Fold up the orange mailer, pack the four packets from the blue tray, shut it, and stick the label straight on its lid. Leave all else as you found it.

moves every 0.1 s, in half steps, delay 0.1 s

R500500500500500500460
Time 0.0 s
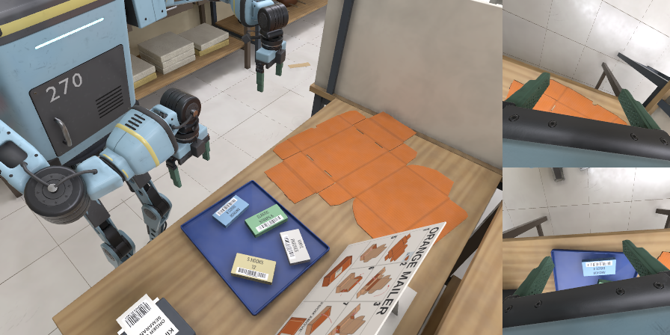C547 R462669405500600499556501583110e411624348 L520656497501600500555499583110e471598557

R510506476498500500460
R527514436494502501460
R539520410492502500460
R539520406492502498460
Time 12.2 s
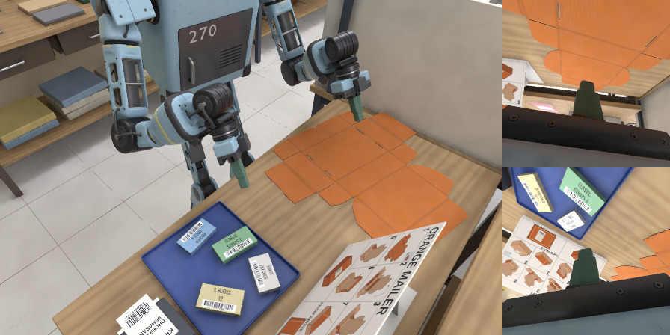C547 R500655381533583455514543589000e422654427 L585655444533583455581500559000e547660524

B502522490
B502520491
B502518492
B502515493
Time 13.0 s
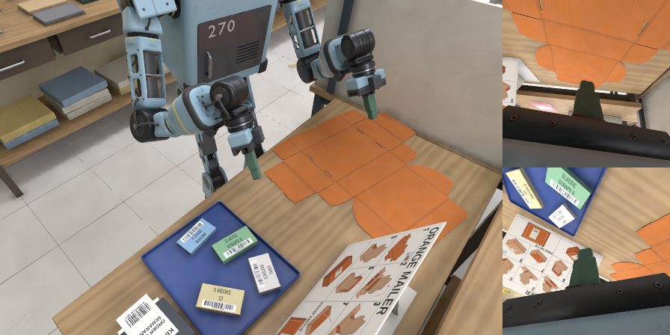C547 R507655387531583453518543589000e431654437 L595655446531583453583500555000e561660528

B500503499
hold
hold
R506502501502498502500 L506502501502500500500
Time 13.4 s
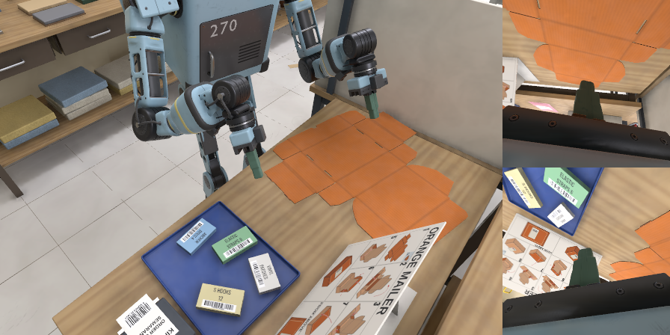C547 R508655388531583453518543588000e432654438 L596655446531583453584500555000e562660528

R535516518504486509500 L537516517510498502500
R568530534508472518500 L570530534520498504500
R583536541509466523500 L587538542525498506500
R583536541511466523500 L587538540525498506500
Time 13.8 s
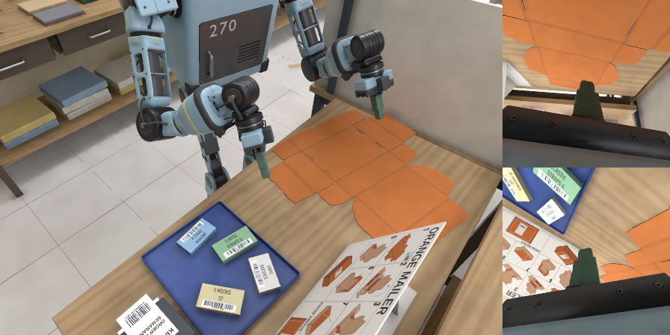C547 R515659391529587459506541591000e438652437 L604658450530587460583497555000e567658529

R579536540511466523500 L583538539525498506500
R579534540510466521500 L583536541523498505500
R579538540510468519500 L583538539523498505500
R576542537510470521500 L584542537523498505500
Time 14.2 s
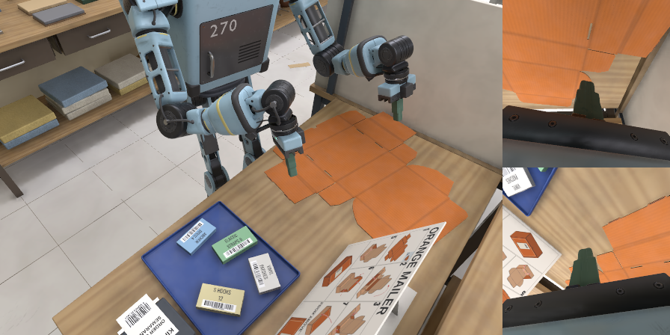C547 R533667400522594473475532591000e454647435 L623667459526594478583490555000e577653530

R569550530509468523500 L579552532523498505500
R561560522510468521500 L572562526522496503500
R543574508508480512500 L556572515514498501500
R526578496503492503500 L542576505
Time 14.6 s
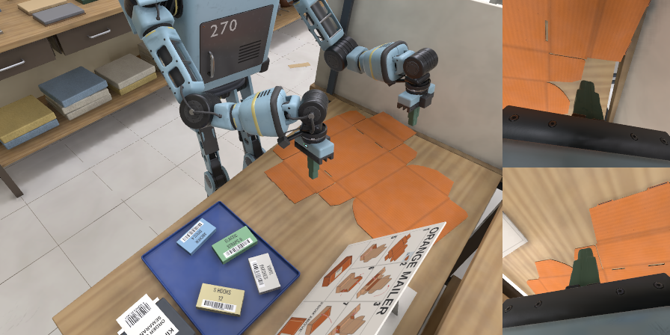C547 R549678407510598484450519584000e470640437 L640678466522597496582484555000e586647529

R510550494 L520550500
R503516497
R500500500 L498500498
hold
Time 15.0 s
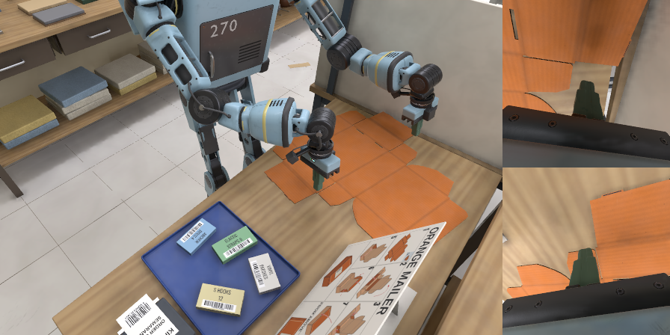C547 R552689406509599486446517583000e474638439 L646689467522598498582483554000e587646528

R498506500 L498506500
R499526496 L497524497
R497546495 L495544497500498500500
R498544498500498500500 L496542499
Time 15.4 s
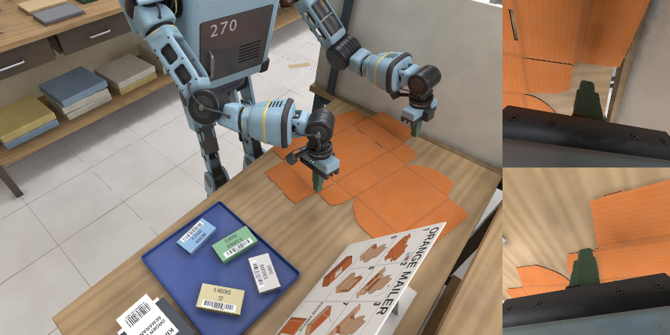C547 R552691406510599486447517583000e474639439 L646691467522598498582483554000e586646528

R500530498 L500528500
R500518500 L500518500
R498514500 L500514500
R498508500 L500508500
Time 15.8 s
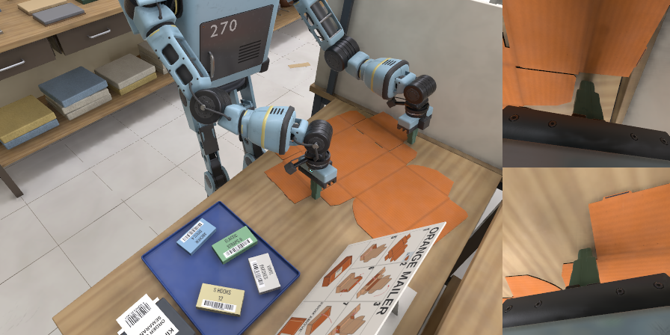C547 R552698405510599486446517582000e475640441 L646698467522598498582483555000e585647528

hold
R500504500
hold
L500502500
L500504500
L500508500
hold
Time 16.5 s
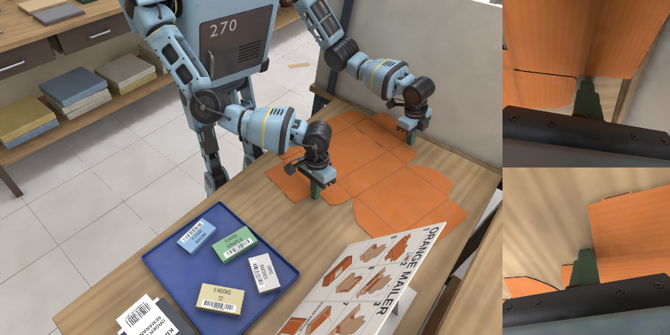C547 R552699405510599486446517582000e475640441 L645699467522597498582483555000e585647528

hold
R501504506 L493506503
R495502511 L485504505
R479502501 L468504495
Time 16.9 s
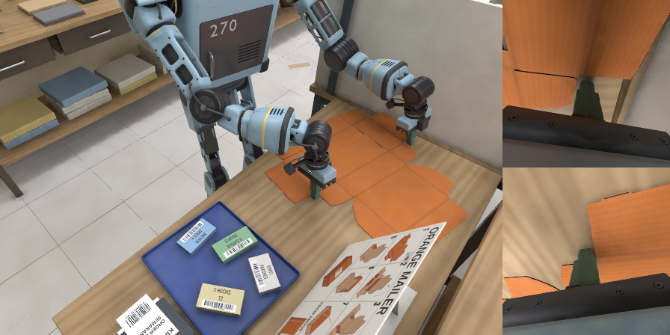C547 R552699406510598486446517582000e475640441 L645699467523597498582482555000e585647528

R461502483 L453502481
R444502465 L438502466
R438502457 L435502459
R445502463 L441502462
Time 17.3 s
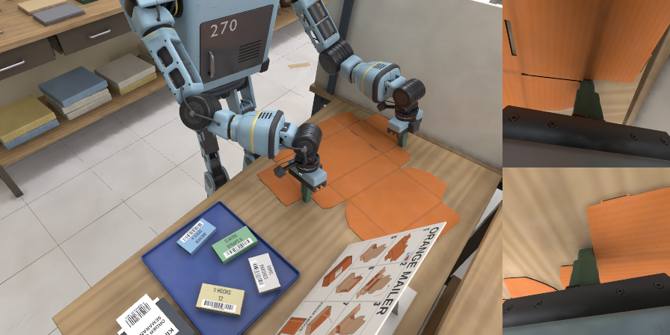C547 R543699402510599486446517582000e467643439 L635699462522597498582482555000e581650528

R454502469 L451502471
R473502482 L473502484
L488502491
hold
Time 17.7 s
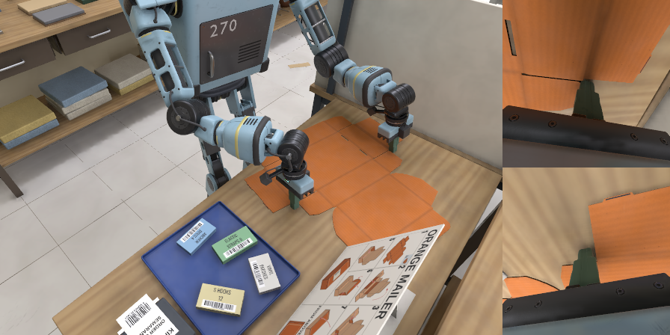C547 R535699397510599486446517582000e459645436 L627699457522597498581482555000e576652525

L498502498
hold
B497497503
B492490509
B486483515
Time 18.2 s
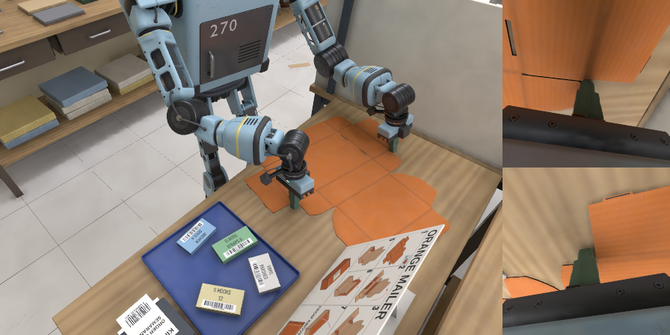C547 R535699397509599486446517582000e459645436 L627699457522597498581483555000e575652525

B481477520
B477472524
B475469527
B474466530
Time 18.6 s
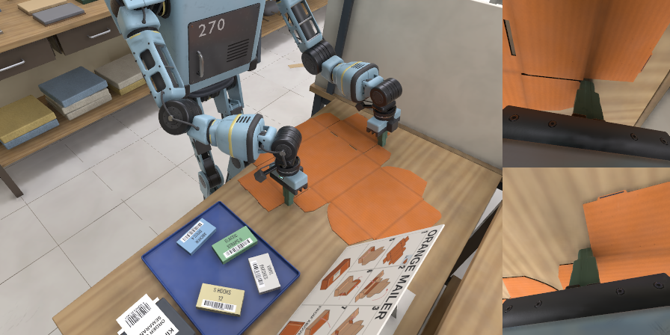C547 R530699401511598486441517579000e452645436 L618699467522597499578483560000e563652532

B473466530
R498502502500500500500 B474467529
R498502502 B476470527
B479474523
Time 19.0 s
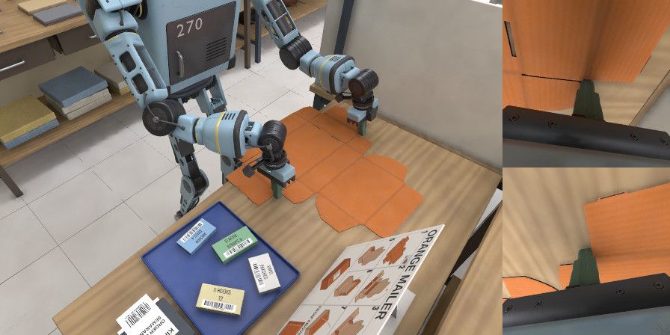C547 R522699408512598487434518573000e441645435 L604699481522597501572483567000e543652541

B483479519
B488484514
B493491508
hold
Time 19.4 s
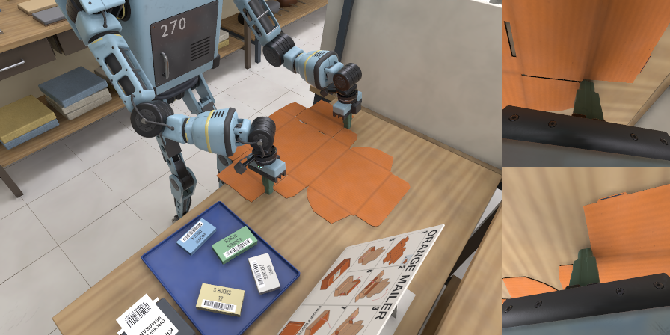C547 R517699411513598488430518569000e434645434 L593699490522597502568483571000e530652546

hold
R502470502 L500474500500502500540 B500500500
R499442506498498500500 L494450499500506500540
R491446521492488500500 L485456493498518502540
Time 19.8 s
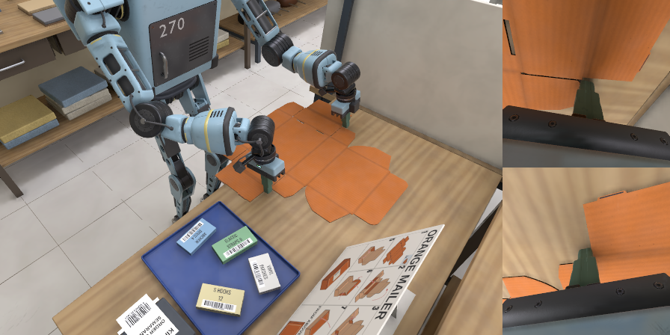C547 R516697412512599488429517569000e433645433 L593697491522598503568483571000e529652546

R485474542487476503500 L476482490497530503540
R484492554485470505500 L472498490497536505532
R485496558483470504500 L472500488497536505500
R483500560483470504500 L470498487497536505500
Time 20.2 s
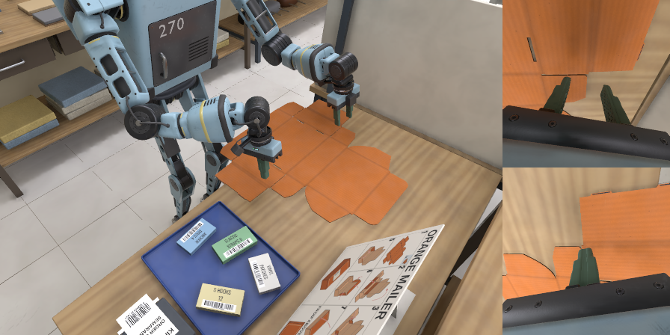C547 R513689420513597481419522555000e430647432 L588691489520598496581486556056e529653549

R483500560483470504500 L466500486497538505500
R483502560485470505500 L468500487497538503500
R484502562485468505500 L468500487497536503500
R484500560483470502500 L469498485497536505500
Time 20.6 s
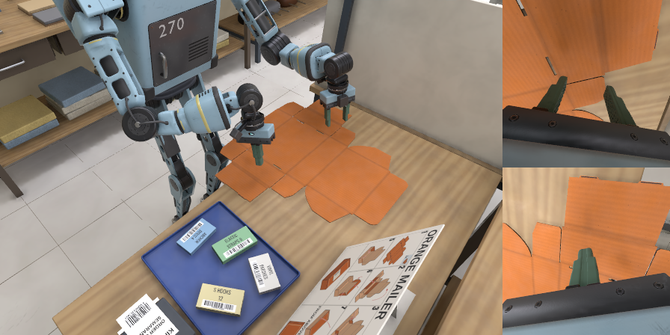C547 R509689433516595472408525532000e426650434 L581691486514598489594490531060e528654552

R483500560483470502500 L468500487497536505500
R483502560483468504500 L468500487497536505500
R483502560483468504500 L468500487497536505500
R483500560483470504500 L471498485497536505500
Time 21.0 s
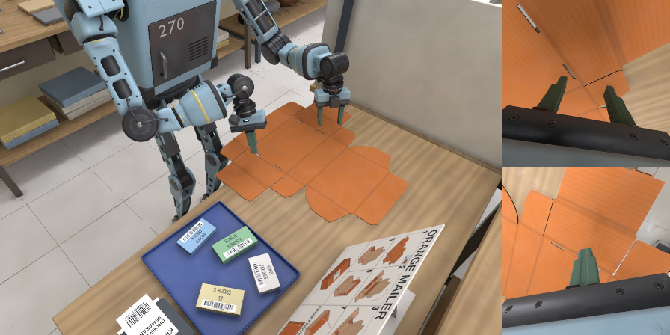C547 R505689447521591464403525505000e424652435 L574691483507598484600494504060e528654554

R483500560483470504500 L468500487497536505500
R484500562483470504500 L468500487497536503500
R484500562485470505500 L468500487497536503500
R482500562485470505500 L469498485495536505500
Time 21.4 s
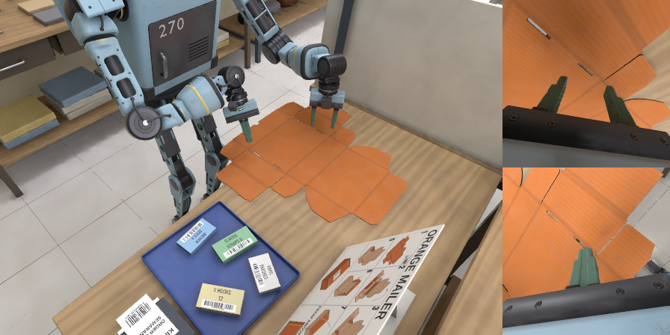C547 R502689460528586457404521479000e425653438 L567691479499598481597497476060e529654554

R483500560483470502500 L470500487495536505500
R484500560483468502500 L470502487497536505500
R483500560483470504500 L472504488497536505500
R483500560483470504500 L476506488497536505500
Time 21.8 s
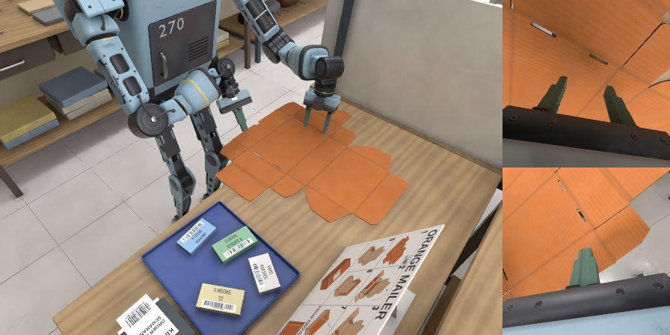C547 R498689474537581454412514455000e428653441 L560691476490597480587499450060e530653554

R485502558483470504500 L479514491497534503500
R488510553483470504500 L481532492498522502500
R492522545485472503500 L483548492500508502500
R500552535491482502500 L489546495
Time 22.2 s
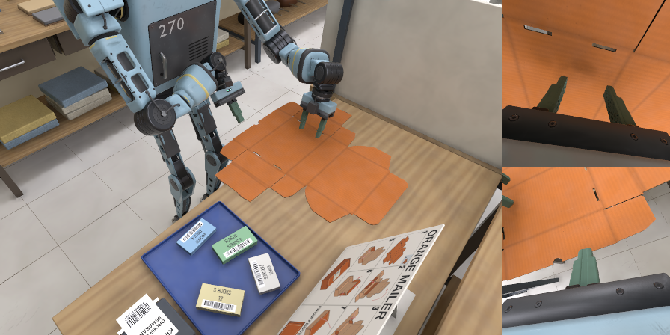C547 R494690486545576452425504434000e432653445 L555695474483597481573500431060e530653552

R512576519496492501500 L496534499
R535564489 L498528502
R551534462
R543492465 L498528502502500500500
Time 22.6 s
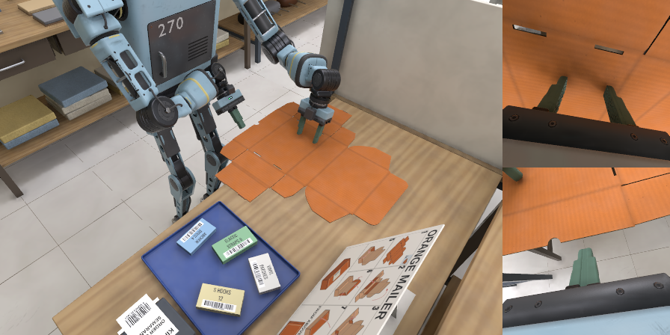C547 R497703490548574453431499428000e433654449 L554699473482597481572500431059e529653552

R521460480
R520444482 L497528503
R521446478
R529450472
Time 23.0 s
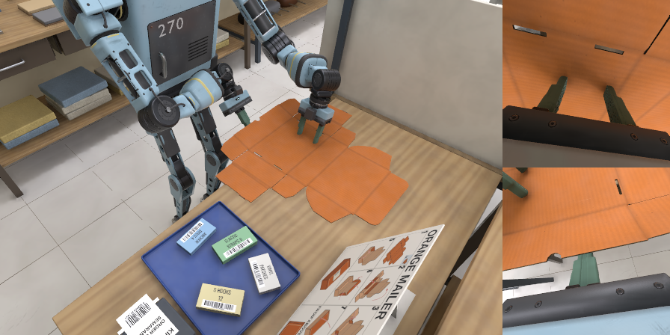C547 R503696485548574454431500428000e436651445 L554699473482597481572500431059e529653552

R532456468
R537462463
R542472460
R545484457
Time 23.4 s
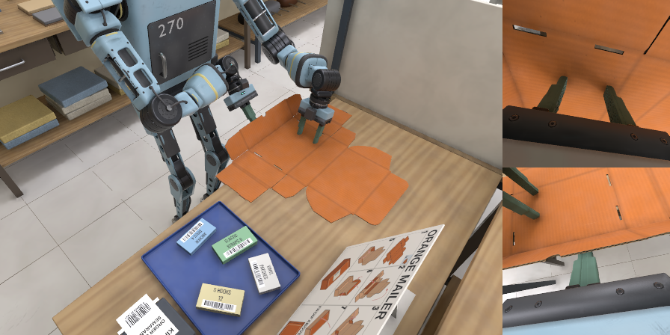C547 R508689480548574454431500428000e438648442 L554699473482597481572500431059e529653552

R545494455
R542506458
R537514463
R527516471
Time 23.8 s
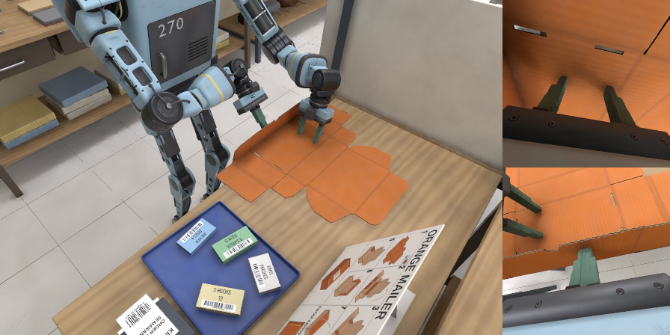C547 R517688472548574454431500428000e440644439 L554699473482597481572500431059e529653552

R517512481
R495498503
R474480523
R462476534
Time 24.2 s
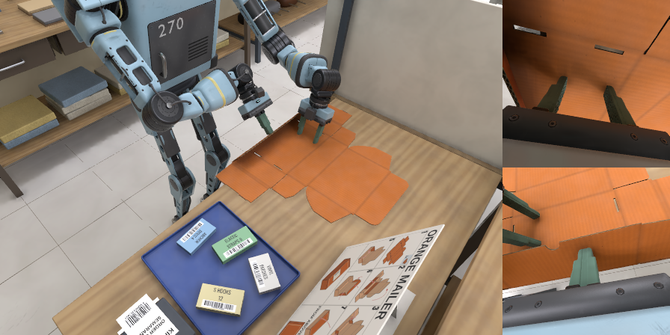C547 R519689469549574453431500428000e441644439 L554699473482597481572500431059e529653552

R462472534
R467462521
R472452506 L497524503
R477446491 L497508503
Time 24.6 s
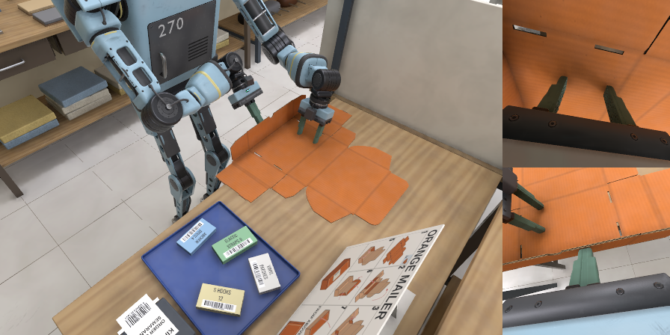C547 R511683476549574453431500428000e440645439 L554699473482597481572500431059e529653552

R483448484 L497492503
R492466488 L498488502
R497488497
hold
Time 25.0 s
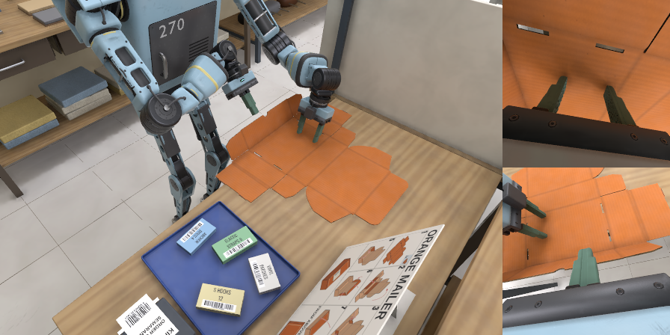C547 R507672474549574453431500428000e439643435 L554697473482597482572500431060e529653552

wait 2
L500502502
hold
R500504502
hold
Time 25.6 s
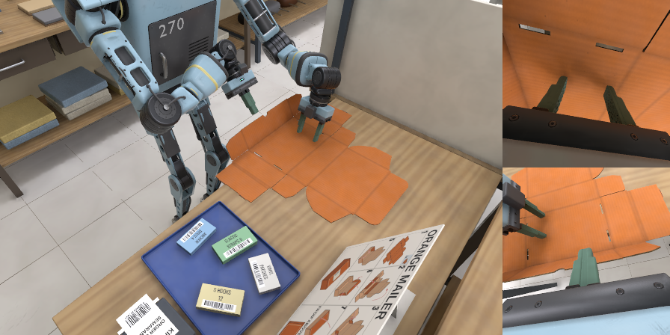C547 R507672474549574453431500428000e439643436 L554697474482597482572500431060e529653552

hold
hold
R495498460515502495500 L480498500500500500540
R490494418529502490500 L459496499
R487492401534504485500 L451494499e474518506
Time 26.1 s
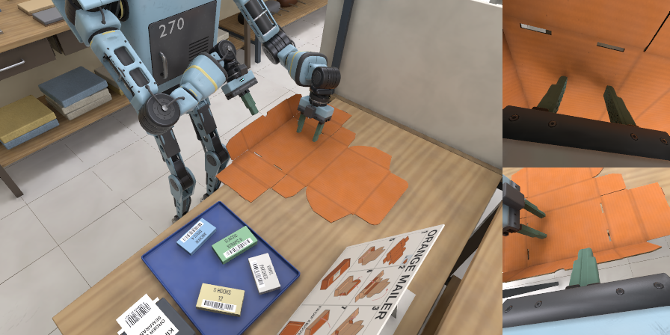C547 R506672471549575456430504429000e436643432 L553697474482597481572500431062e529654553

R490492406534504485500 L453496500
R496496409534502487500 L461510499
R504502409532502487500 L471522502
R512510410532502487500 L484524500
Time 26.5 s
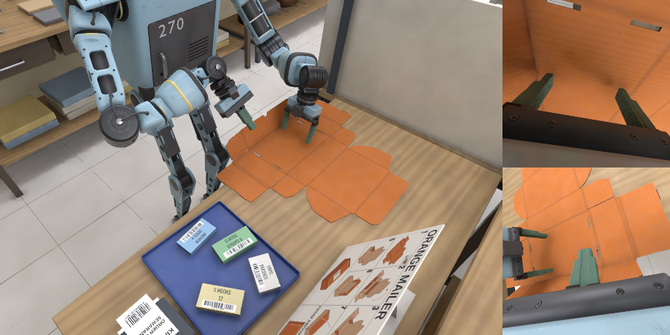C547 R505671450556579475430529435000e415638416 L543697473482597482572500431100e524657554

R520514410534504487500 L494520499
R526516412534504485500 L498514500
R530520412534502485500
R532522411534502487500
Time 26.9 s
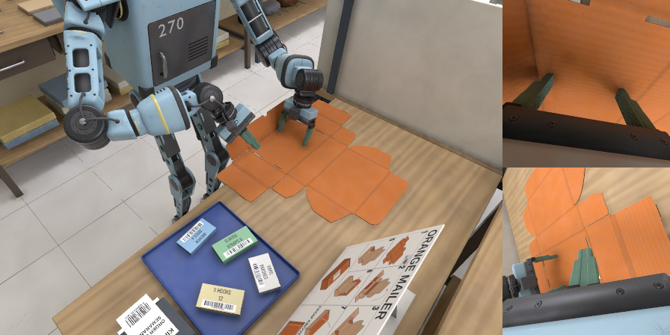C547 R509673431564577493433552447000e401633409 L541699473483597481572500431100e522658554

R534520413532502487500
R530526421534502487500 L498512500495500497500
R528538430532504487500 L498510500488500491500
R527558443521504490500 L498508500485500486500
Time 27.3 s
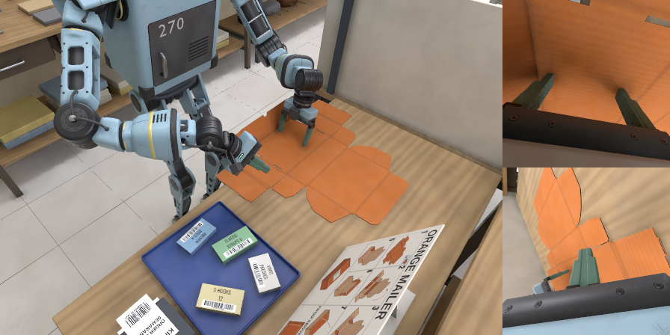C547 R515678412571569511438570464000e400630407 L541699473483597480572498431100e522658555

R524578456 L498508500483500484500
R518578473 L498510500483500484500
R514564491500500500500 L498510500487500487500
R520540511 L500512498492500492500
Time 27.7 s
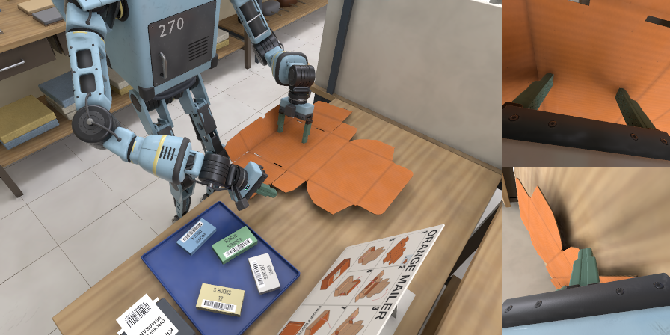C547 R521693401575564516441576472000e409637413 L541698474495595468571481432100e519661563

R529516527
R532504532 L500514498
R529498533
R518484531 L500514498500500500500
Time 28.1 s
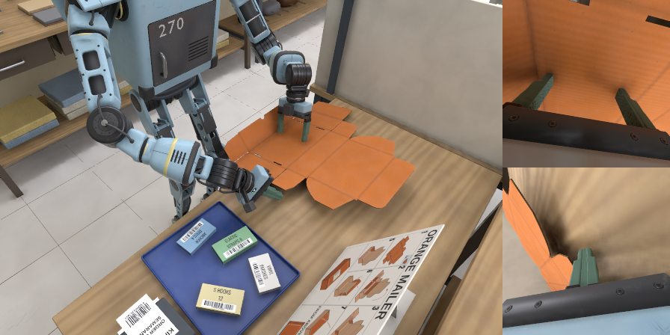C547 R525697406575564516441575472000e413638415 L541697474496594467570479432100e519661564

R506474528 L501514496503500503500
R506468530 L501516496506500508500
R513468525500498500500 L501518496508500510500
R523472524495494503500 L500518498510500510500
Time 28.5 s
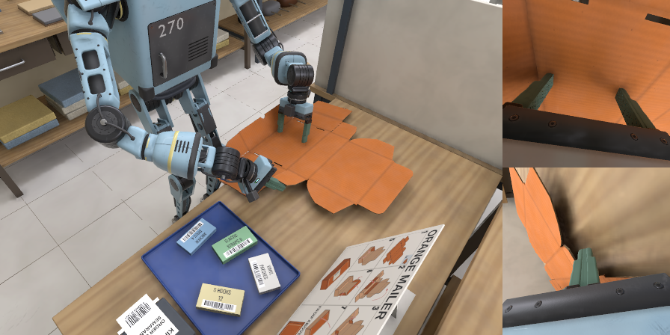C547 R527692411575565516441575472000e413637413 L541698474493595471571484431100e520660561

R529478527488492506500 L500518498512500511500
R534484530487492505500e537482498 L498520498510500510500
R538490533486492507500 L498522500506500510500
R543492536486490507500 L498520500503500505500
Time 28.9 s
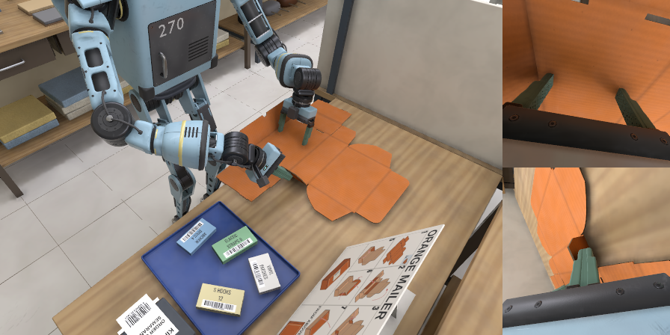C547 R533687417572568515440571464000e418633413 L541699474484597480572497430100e522658556

R544494541486490507500
R542504540486492507500
R539516537487492505500
R534528532487490505500
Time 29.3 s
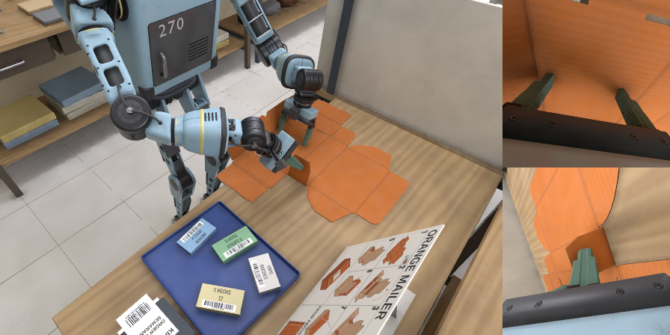C547 R542686426567573512439563452000e430631417 L541699474482597481572500430100e523658555

R529534527486490507500
R520536519484492507500
R513534513484492507500
R507524506486492507500
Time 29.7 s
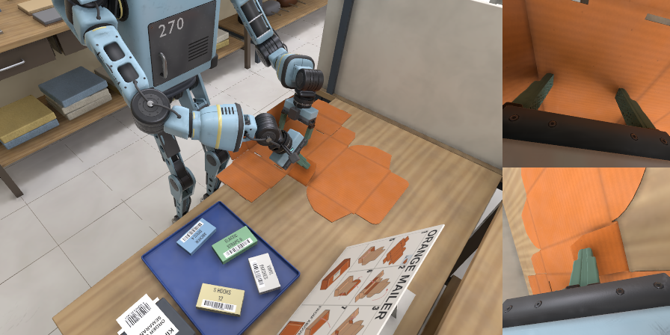C547 R548693432563577508440554441000e439632423 L541699474482597481572500430100e523658555

R502504498486492507500
R490472488486490507500
R479442475488492506500
R469420462493496505500
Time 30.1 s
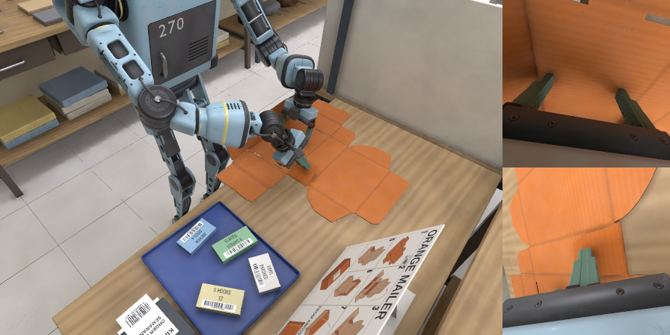C547 R548693432558581503442544431000e441630424 L541699474482597481572500430100e523658555

R466416460496498501500
R479448475
R494484490
hold
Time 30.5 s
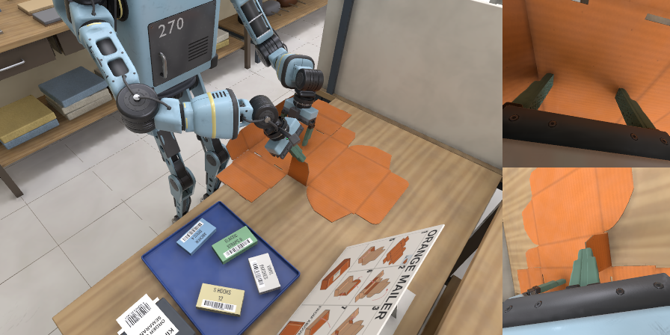C547 R541678425557582500443540428000e434623414 L541699474482597481572500430100e523658555

R502500498
hold
hold
R503500497
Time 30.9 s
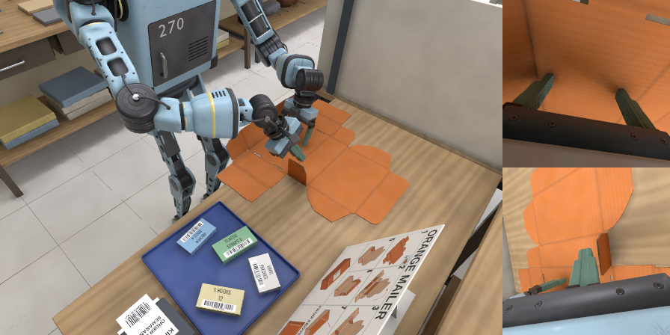C547 R541677425557582501443540428000e434623414 L541699474482597481572500430100e523658555

hold
hold
hold
R501500494497500514536
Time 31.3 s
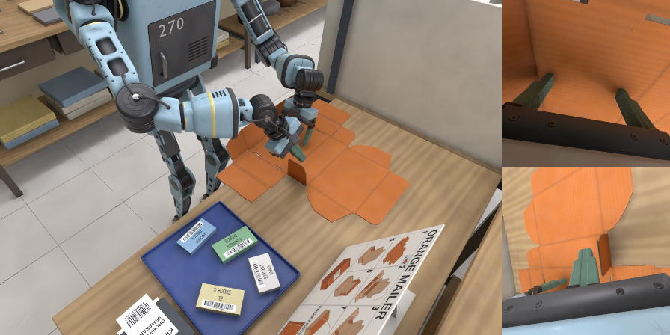C547 R541677425557582501443540428000e435623414 L541699474482597481572500430100e523658555

R500498492491502529500
R500494490491502533500
R498498491491502533500
R498500489489502532500
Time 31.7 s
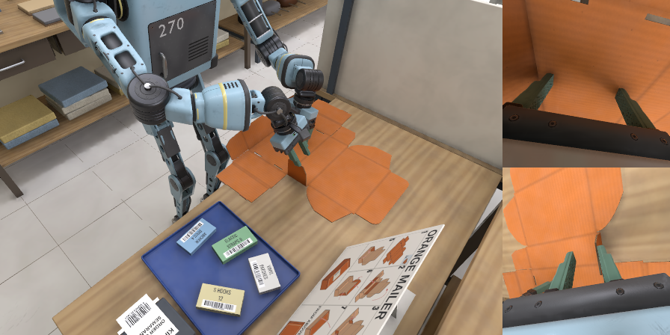C547 R541676423541591495436525427036e442618416 L541699474482597481572500430100e523658555

R500502490489502532500
R500510490491502531500
R503522488492502525500
R507538489495502513500
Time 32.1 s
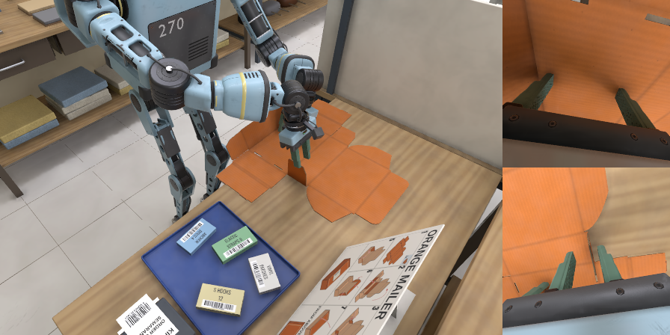C547 R541677421518598488432504427036e454612425 L541699474482597481572500430100e523658555

R508548492
R505536495
hold
hold
